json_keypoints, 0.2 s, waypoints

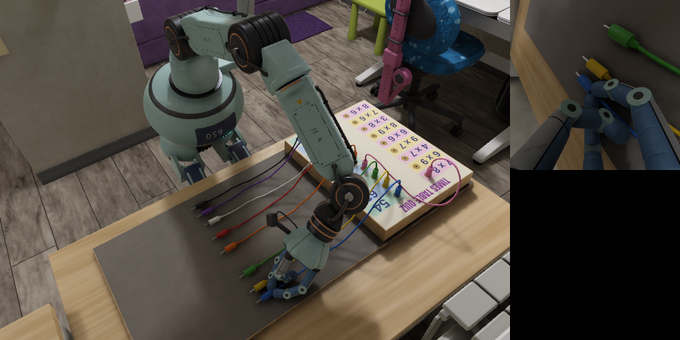R 618 -183 20, 2 -73 -69, -2 69 -73, 14, tips 0 28 101, 8 -1 144, -8 0 144. Base. Camera 948 -386 780, -61 34 -72, 54 84 -7
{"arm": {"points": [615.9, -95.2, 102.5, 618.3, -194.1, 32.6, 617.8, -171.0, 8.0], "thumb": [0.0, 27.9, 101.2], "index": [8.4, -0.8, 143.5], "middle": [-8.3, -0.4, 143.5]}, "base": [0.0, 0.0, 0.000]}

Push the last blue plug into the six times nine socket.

{"arm": {"points": [615.7, -93.7, 108.4, 618.1, -188.0, 33.5, 617.8, -174.3, 18.9], "thumb": [0.0, 27.8, 101.3], "index": [-1.6, -1.5, 138.3], "middle": [1.8, -1.6, 138.1]}, "base": [0.0, -0.1, 0.000]}
